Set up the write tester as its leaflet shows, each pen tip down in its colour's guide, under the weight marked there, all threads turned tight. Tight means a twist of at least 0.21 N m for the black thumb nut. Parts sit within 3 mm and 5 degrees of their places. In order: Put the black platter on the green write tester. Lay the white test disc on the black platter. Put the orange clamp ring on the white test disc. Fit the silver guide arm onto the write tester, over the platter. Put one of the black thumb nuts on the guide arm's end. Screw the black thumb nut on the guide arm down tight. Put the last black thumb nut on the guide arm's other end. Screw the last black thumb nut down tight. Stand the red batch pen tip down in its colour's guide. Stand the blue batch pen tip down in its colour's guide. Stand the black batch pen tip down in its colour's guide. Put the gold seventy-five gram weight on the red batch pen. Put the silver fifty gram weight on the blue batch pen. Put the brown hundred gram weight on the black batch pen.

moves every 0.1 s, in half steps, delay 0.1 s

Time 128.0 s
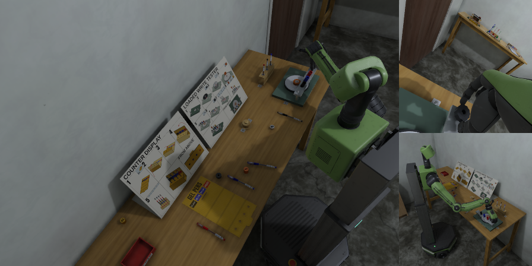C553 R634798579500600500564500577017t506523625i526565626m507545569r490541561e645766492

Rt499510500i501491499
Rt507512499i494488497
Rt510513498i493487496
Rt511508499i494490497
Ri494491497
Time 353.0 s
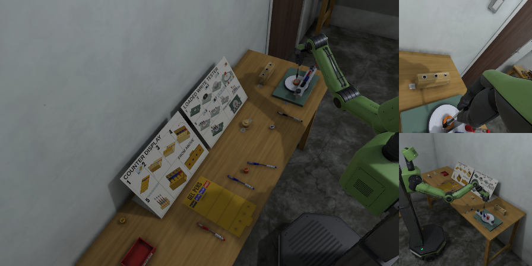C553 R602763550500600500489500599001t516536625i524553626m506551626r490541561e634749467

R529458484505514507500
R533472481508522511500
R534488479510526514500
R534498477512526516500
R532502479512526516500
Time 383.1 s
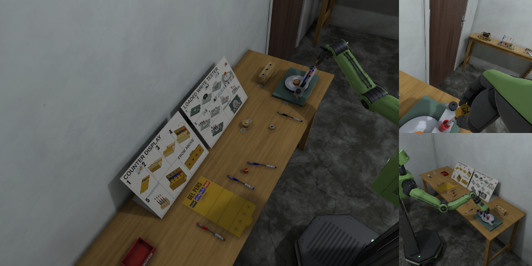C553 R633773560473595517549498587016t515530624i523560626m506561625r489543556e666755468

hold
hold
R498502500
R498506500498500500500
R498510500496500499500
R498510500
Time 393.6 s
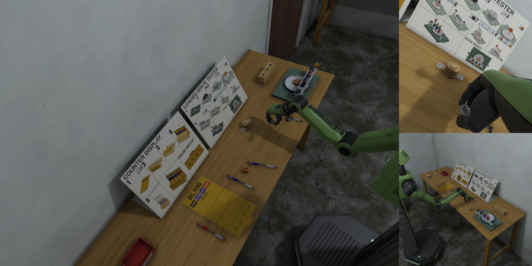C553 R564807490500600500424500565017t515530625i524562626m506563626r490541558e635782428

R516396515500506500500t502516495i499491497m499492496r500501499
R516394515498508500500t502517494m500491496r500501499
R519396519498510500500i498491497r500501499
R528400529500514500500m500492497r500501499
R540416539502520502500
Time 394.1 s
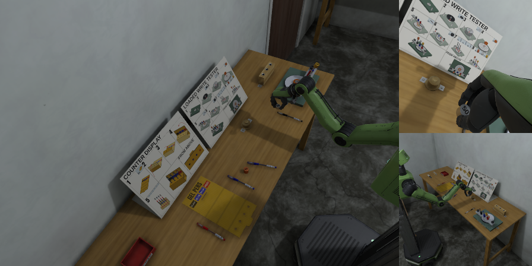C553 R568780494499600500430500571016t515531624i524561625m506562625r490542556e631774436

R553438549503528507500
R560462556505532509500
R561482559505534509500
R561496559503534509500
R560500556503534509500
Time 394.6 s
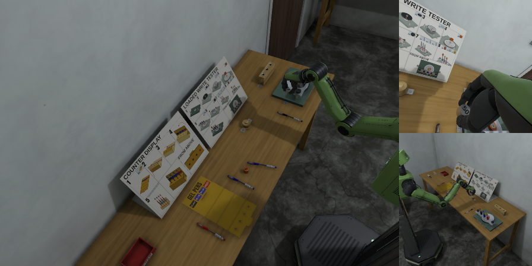C553 R582768507493600504451493587016t515531624i524561625m506562625r490543556e637770447

R560500556502534511500
R560500556502534511500
R560502556502534511500
R558500554502534511500
R558500554500534512500
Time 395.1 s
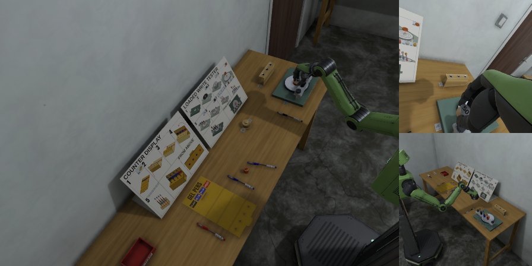C553 R597769522486599509481489597016t515531624i524561625m506562625r490543556e649770453

R558500552500534512500
R556500552500534512500
R556500552498534512500
R556502552498534512500
R556506554496534512500
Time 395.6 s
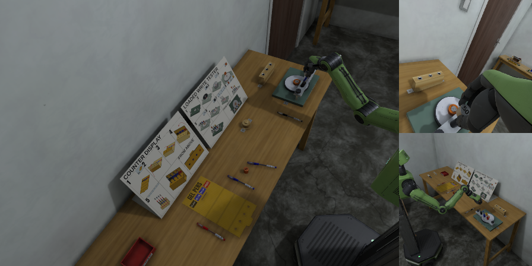C553 R612769536479597513513489599016t515531624i524561625m506562625r490543556e660767459

R556510554496532510500
R554516551497528508500
R548520542497524506500
R535518532497518504500
R521512520498510502500
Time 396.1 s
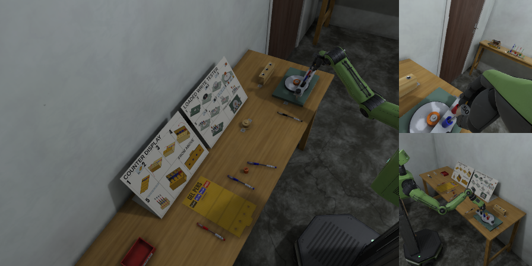C553 R625773548475595516538494592016t515531624i524561625m506562625r490543556e666763464

R511504508
R504500501
hold
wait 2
R500500500500496498500
R498502500503494496500
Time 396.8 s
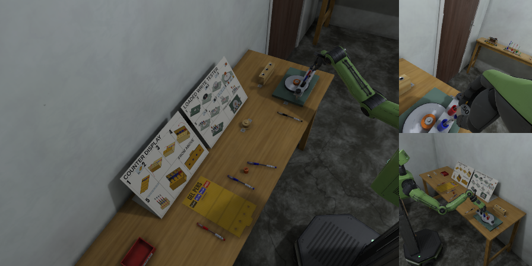C553 R627774550475596516541495591016t515531624i524561625m506562625r490543556e667762464

R498502500503494496500
R498502498503494496500
R498502498501494496500
R498502500501494496500
R498502500501494496500
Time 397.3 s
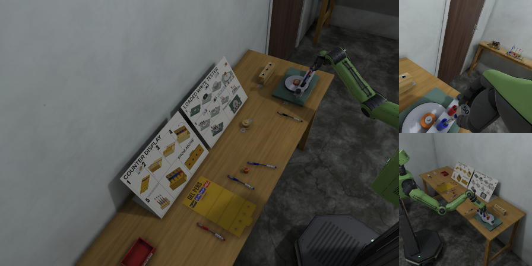C553 R626774550478596517536492593016t515531624i524561625m506562625r490543556e667762464

R498504500503494496500
R498508500
R496510501
R496512501500498500500
R496512501
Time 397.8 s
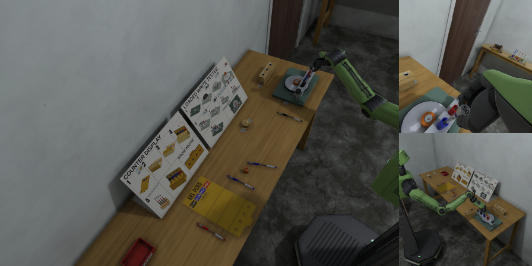C553 R626776550479596517532490594016t515531624i524561625m506562625r490543556e667763463

R496510501500498498500
R496510501502498500500
R498510502502498500500
R498512502500498500500
R498512502500498498500
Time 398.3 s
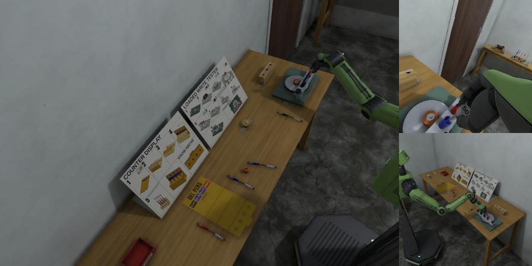C553 R625779551479596517530490595016t515531624i524561625m506562625r490543556e667764463

R498510502
R498506500500498500500
hold
R500502500
hold
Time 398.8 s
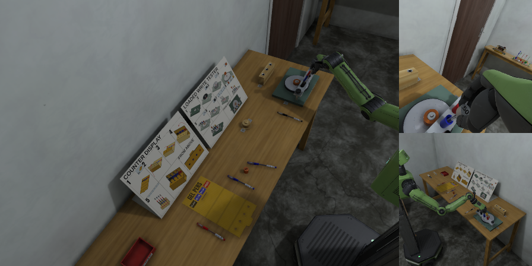C553 R624781551479596517528489595016t515531624i524561625m506562625r490543556e667765462

hold
hold
hold
hold
hold
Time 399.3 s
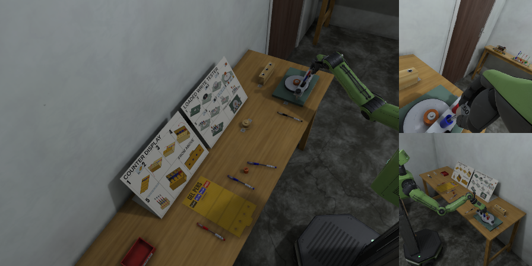C553 R625781551480596517528489595016t516531624i524561625m506562625r490543556e667765462

hold
hold
hold
Rt501511497i498494498m500494498
Rt500503500i500499500m500499500
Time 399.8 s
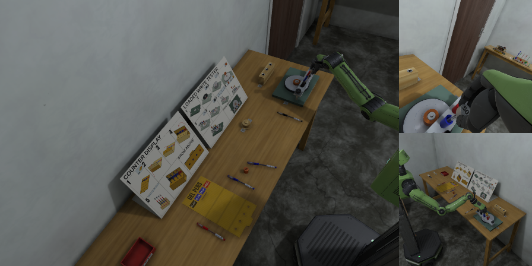C553 R625781551480596517528489595016t516531624i524561625m506562625r490543556e667765462

Rt500499500i500501500m500501500
Rt500498500i500502500m500503500
Rt500497500i500503500m500504500
Rt500496500i500506500m500506500r500500501
Rm500507500r500499505
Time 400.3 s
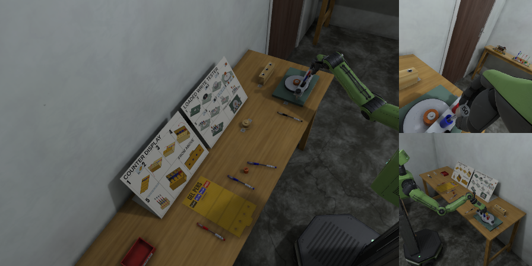C553 R625781551480596517528489595022t516527625i524564626m506563625r490543556e667765462

Rt500498500m500507501
Rm500507501r500499505
Rm500507501r500499505
R502498502m500507501r500499505
R508482499498504502500m500507502
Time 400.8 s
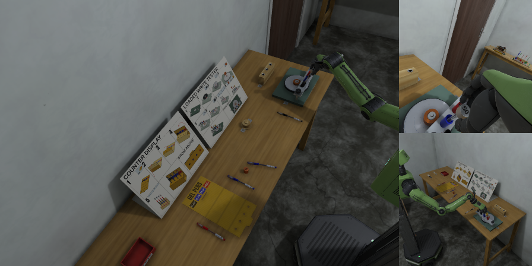C553 R624781551480596517528489595028t515524625i524569626m506567624r490541563e667765462

R512464498498508502500m500507502r500499502
R513450494498508502500m500506501
R510448491498508502500m500499500
R508454491500506502500m500496499
R507468493500504502500m500495499
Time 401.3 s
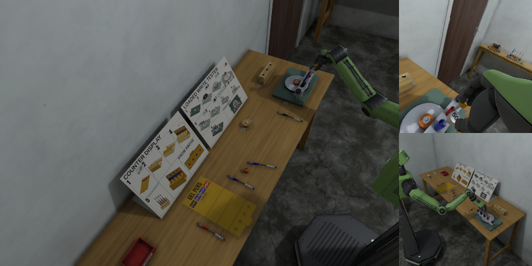C553 R627771549479596517534491594031t515524625i524569626m506573626r490540566e667762464

R505484497
hold
R500500500500500500500
hold
B500500501
B500500510
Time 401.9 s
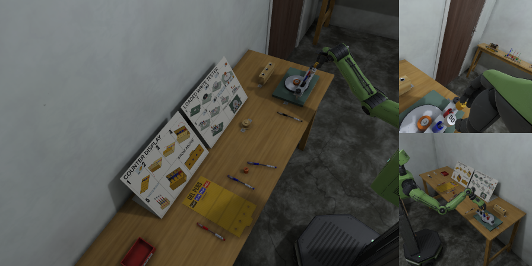C553 R628768549479596517536491593029t515524625i524569626m506569625r490540566e668761465

B500500524
R496500499 B500500540
R494500499 B500500553
R494500499 B500500564
B500500572
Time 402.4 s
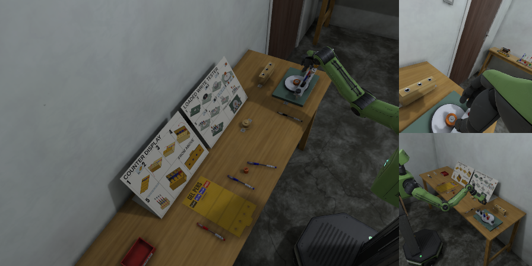C553 R603768544477596514524491597029t515524625i524569626m506569625r490540566e656761465

B500500575
R500500498500500500500 B500500575
B500500573
B500500567
B500500558
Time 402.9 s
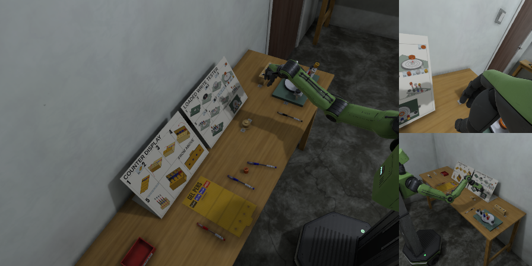C553 R554768522474596508497491600029t515524625i524569626m506569625r490540566e626761461

B500500545
R502498500 B500500530
R502498502500500500500 B500500515
R504498503
hold
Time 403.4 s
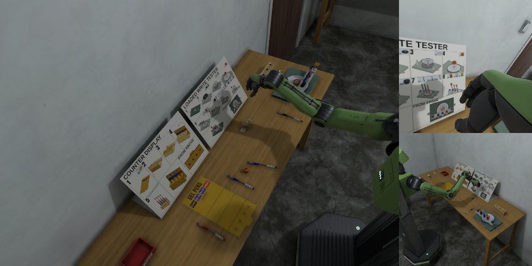C553 R534768508474596505485491598029t515524625i524569626m506569625r490540566e610761455

R500500500
hold
hold
R497508481502494498500t500499500i499502500m500502500
R494516461503486496500t500495500i499506500m500505500
R492526440505480493500m500505500
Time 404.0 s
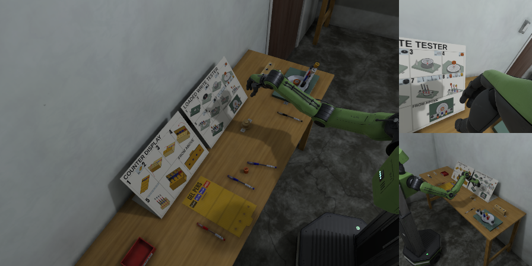C553 R534768508474596505484491598030t515524625i524569626m506569625r490540566e610761455

R488530427505474493500i500503500
R485534419506470491500
R486534415506466491500
R486534415506466491500
R484536414506466491500
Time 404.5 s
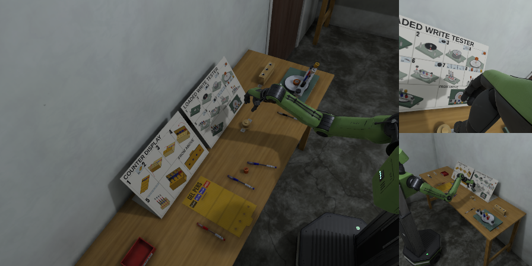C553 R532776489480598504460488591040t515520625i523574626m506574625r490540566e612771447

R484536414504466490500
R484536414503466492500
R483534416503466492500
R485534417503464492500
R486534415503464492500
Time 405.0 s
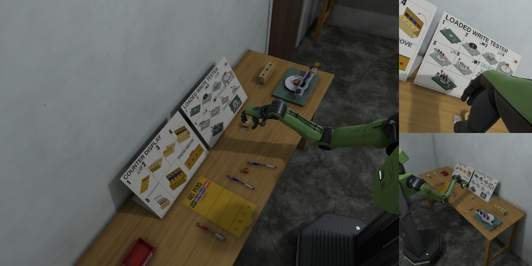C553 R528785467486599502433489574040t515519625i523574626m506574625r490540566e612780435

R486536413501464492500
R484536414501466492500
R484536414501466492500
R484538412499466492500
R484536410499466492500
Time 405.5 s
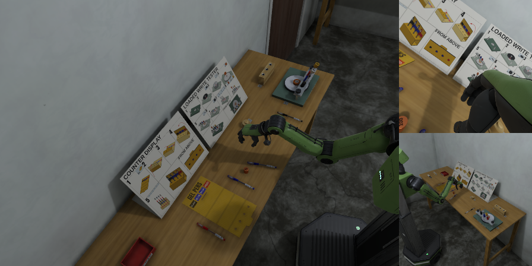C553 R524795446493600502413493549040t515519625i523574626m506574625r490540566e611786420

R487534417499468492500
R488530427499472494500
R491524446499478496500
R494516463499486496500
R497508479498492498500
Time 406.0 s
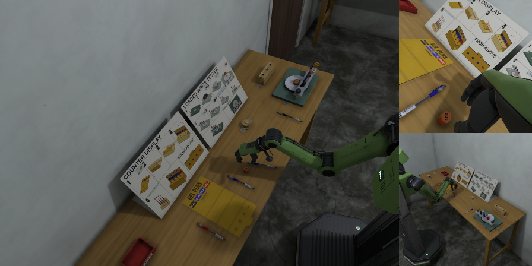C553 R521803426499600500403499524040t515519625i523574626m506574625r490540566e608788407

hold
hold
hold
R500518500
R500538500
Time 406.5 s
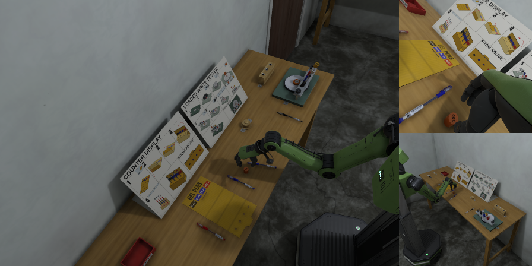C553 R521804424500600500402500521040t515519625i523574626m506574625r490540566e608788405

R502550500500502500500
R502548500
R500542500
R500534500
R500520500
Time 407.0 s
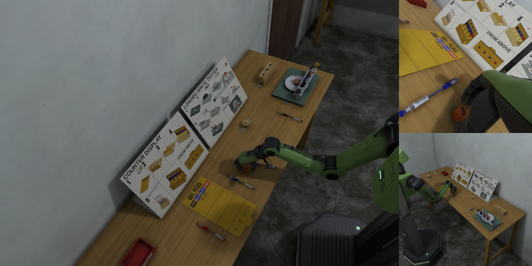C553 R521816424500600500402500521040t515519625i523574626m506574625r490540566e612790404

R500508500
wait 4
R498498500
hold
hold
hold
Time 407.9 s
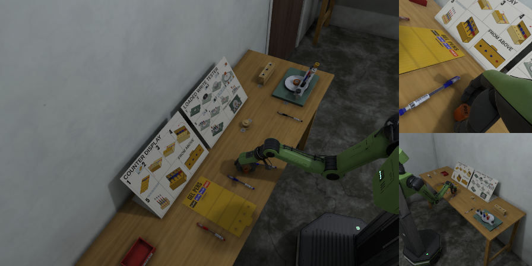C553 R521817424500600500402500521040t515519625i523574626m506574625r490540566e612790404

Rt500506500i500494500m500495500
hold
Rt500506500i500494500m500495500
Rt500505500i500494500m500495500
Rt500505500i500494500m500495500
Rt500505500i500494500m500495500
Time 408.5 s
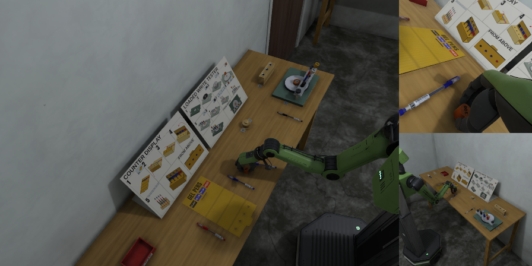C553 R521817424500600500402500521024t515527625i524566626m506567625r490540566e612790404

Rt500505500i500494500m500495500
Rt500500499i500499499m500495500
Ri500499499m500498500
Rt500509498i499494499m500498499r500500499
Rt501516496i499492498m500497498r500500497
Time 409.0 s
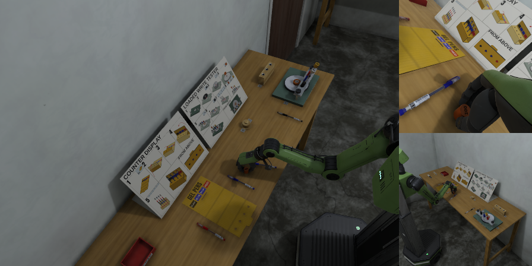C553 R521817424500600500402500521019t515527624i524562625m506562626r490540566e612790404

Rt501516496m500496498
Rr500500497
Ri498492498m499495498r500500497
R500490500r500500497
R502470502r500500497
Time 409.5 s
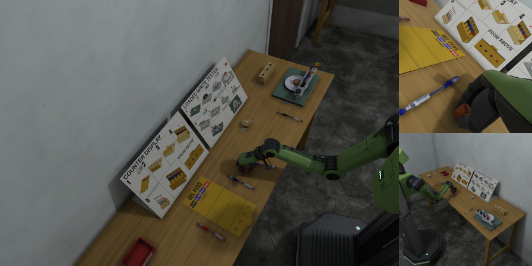C553 R521817424500600500402500521016t515530624i524562626m506562625r490540561e612790404

R502448512500504500500
R507432530500510500500t502514496i499491497m500494497r500501497
R512428549500518500500t502516496i499490497m500493497
R520432566500526500500t503517495i498489496r500501498
R522450579500530500500t503518494m500493497r500501499
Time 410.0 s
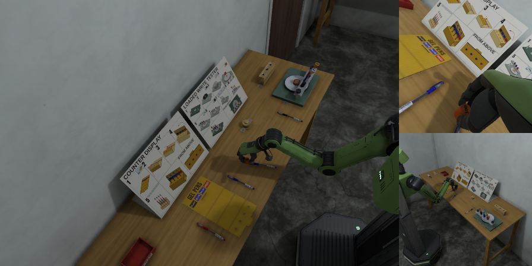C553 R523803431500600500405500530016t515531624i524561626m506562625r490541557e609788409

R524470587500534500500r500501499
R526488589500536500500r500501499
R526496591500536500500
R524500587500534500500
R522500579500530500500
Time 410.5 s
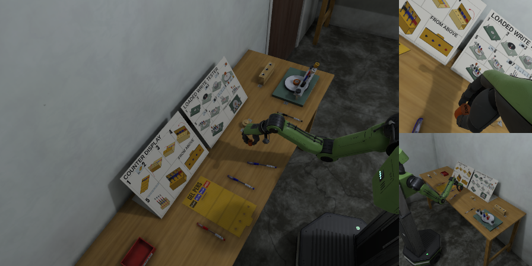C553 R529797453500600500419500558016t515531624i524561626m506562625r490542556e612785424

R520498564500524500500
R515498547500518500500
R509500530500510500500
R504500513502504500500
hold
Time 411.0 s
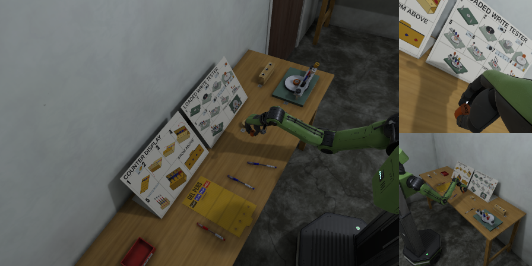C553 R533797466500600500430500571016t515531624i524561626m506562625r490542556e614782433

R502498500
hold
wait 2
B500500495
B500500485
B500500472
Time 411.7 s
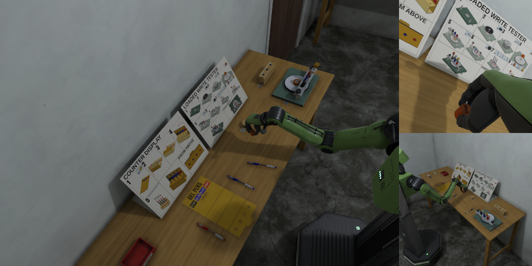C553 R533797467500600500430500572016t515531624i524561626m506562625r490542556e615782433

R502500500 B500500461
B500500451
R502498500t502517495r500501500 B500500442
R502498500 B500500434
B500500428
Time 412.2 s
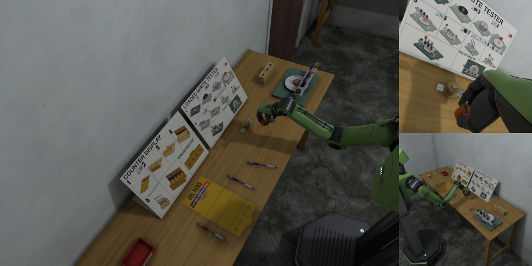C553 R552797484500600500441500581016t515531624i524561626m506562625r490543556e628782439

B500500423
B500500420
B500500418
B500500418
B500500419
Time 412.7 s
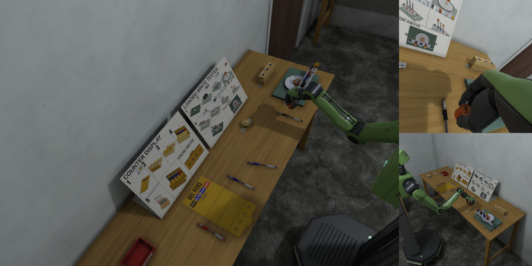C553 R593797508500600500466500594016t515531624i524561626m506562625r490543556e653782444

B500500423
B500500427
B500500433
B500500441
B500500450
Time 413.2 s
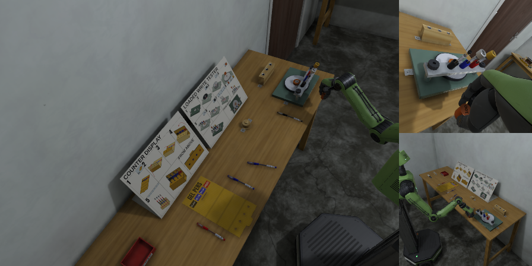C553 R638797520500600500493500600016t515531624i524561626m506562625r490543556e679782441

B500500460
R498498500 B500500471
B500500482
hold
R498500500
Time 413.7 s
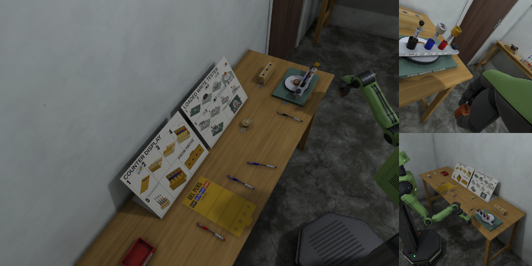C553 R660797521500600501506499600016t515531624i524561626m506562625r490543556e690782438

hold
hold
hold
R498496500
R493480503500498500500
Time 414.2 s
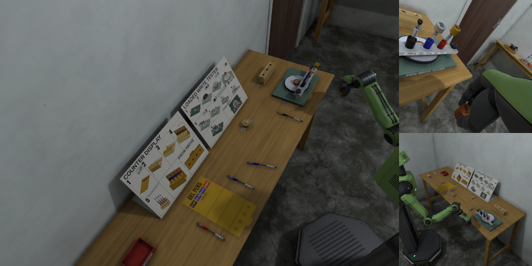C553 R660797521500600500506500600016t515531624i524561626m506562625r490543556e690782438

R487458506
R478434509500496500500
R469418513500492500500
R456410519503492505500
R446416522507492509500
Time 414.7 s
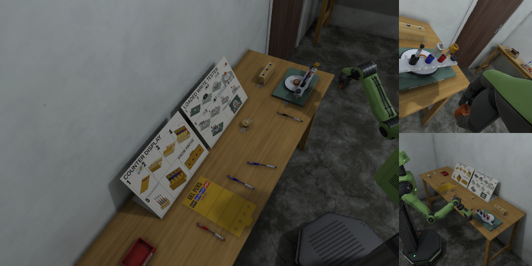C553 R655783523499600501502499600016t515531624i524561626m506562625r490543556e685777444

R435438528511496518500
R424462532516500525500
R419482535518502529500
R417494535518502529500
R420502534514496525500
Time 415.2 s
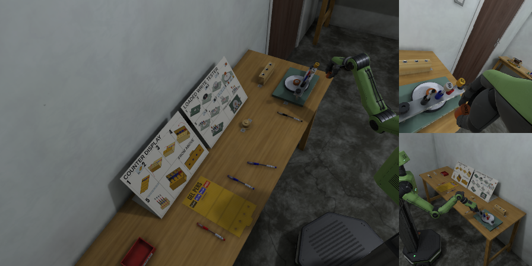C553 R638771531483598511501489599016t515531624i524561626m506562625r490543556e674771449

R426502532512492516500
R441500527509490508500
R459498518506492503500
R481500507
R493498503502498500500
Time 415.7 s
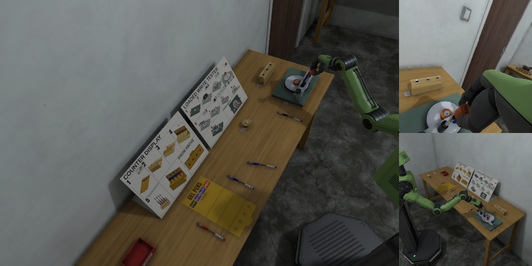C553 R621771539470594518497480598016t515531624i524561626m506562625r490543556e666768449

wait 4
R500500498
hold
hold
hold
R500502500500500498500
R500504500501498496500
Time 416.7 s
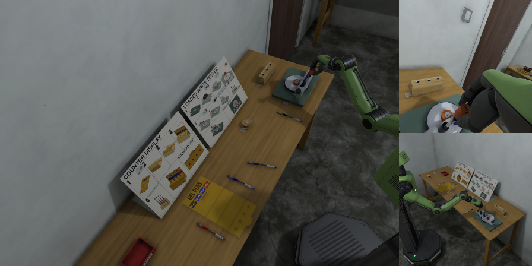C553 R620772539470594518497480598016t515531624i524561626m506562625r490543556e665768449

R498506500503496496500t501517495i498488496
R498506500503496496500
R496508501501496496500
R496508501
R496510501
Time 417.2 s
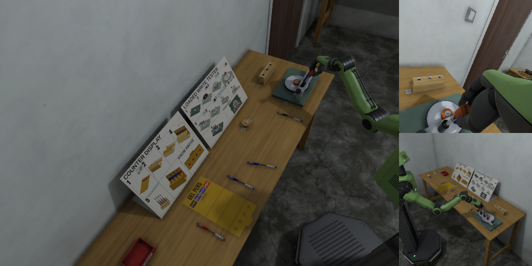C553 R620774540472594518493479598016t514530624i524561626m506562625r490543556e665768449

R498512502502498500500
R498510502
R498510502t503518495
R498510502
R498510502
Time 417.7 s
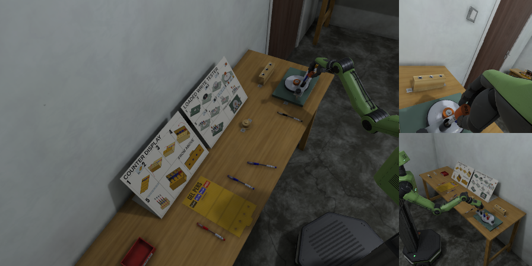C553 R619777540472594519492478597016t514530624i524561626m506562625r490543556e665768448

R498510502
R498510502
R498508500
hold
hold
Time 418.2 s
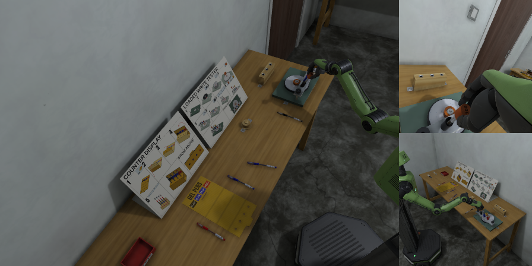C553 R619779541472594519492478597016t514531625i524561626m506562625r490543556e665769448

R500500500500498498500t503516495i498490496m500494497
Rt501507498i499495498m500497499
R500500500500500500500t500499500i500501500m500501500
Rt500498500i500502500m500502500
Rt500497500i500503500m500503500
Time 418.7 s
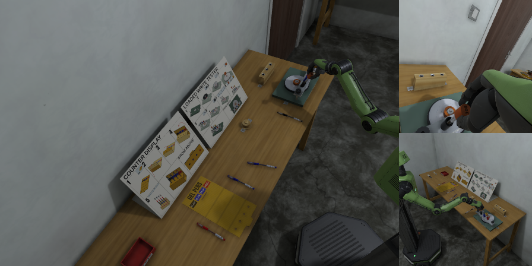C553 R619779541473594519491478597018t514529625i524562626m506563625r490543556e665769448

Rt500497500i500504500m500504500
Rt500494500i500508500m500507500r500499503
Rt501496500m500505501r500497506
Ri500504500r500497507
Rm501501500r500499506
